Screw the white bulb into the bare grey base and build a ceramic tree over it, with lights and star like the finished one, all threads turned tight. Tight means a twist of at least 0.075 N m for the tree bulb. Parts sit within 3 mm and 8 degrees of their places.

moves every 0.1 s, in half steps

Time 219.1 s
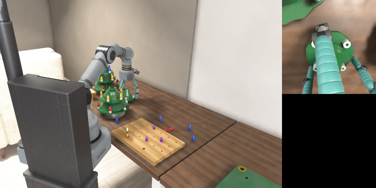C524 R473662590500600501401500512107e449576537

R500484500
hold
hold
R500500500
R500496500
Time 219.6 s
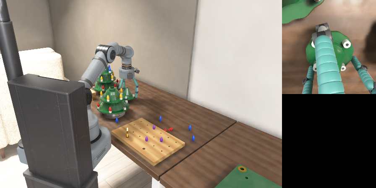C524 R473660590500600500401500512107e449575537

R500486500
R501470498500498500500
R499446493499494502500
R495424487499490502500
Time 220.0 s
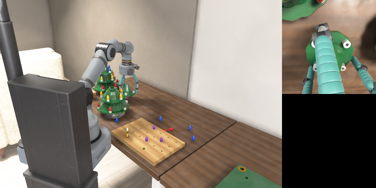C524 R473651589500600501400500509107e449572536

R489412475500482500500
R484410462500474500500
R479422453498468499500
R478436451497466501500
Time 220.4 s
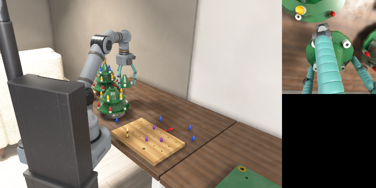C524 R469633581500600502401501488107e446561527

R478448451497464501500
R479456449497464501500
R477466448497464501500
R476472450498464499500
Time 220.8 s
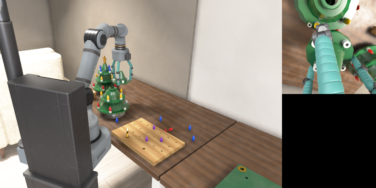C524 R465624570500600502408501461107e441552517

R478476451498464499500
R479478449497464501500
R479484449497464501500
R479488449498464499500
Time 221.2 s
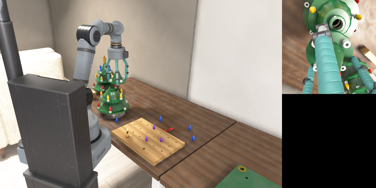C524 R460620559500600502422501438107e436546506

R477492448498464499500
R478498451497464501500
R479506453497464501500e473492464
R481514459498468499500
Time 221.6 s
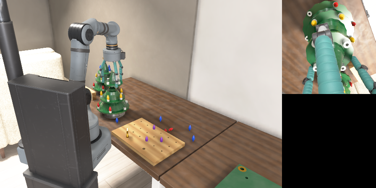C524 R456620550500600502439501421107e430543496

R486516472498480499500
R495516487498492499500
R500512496
hold
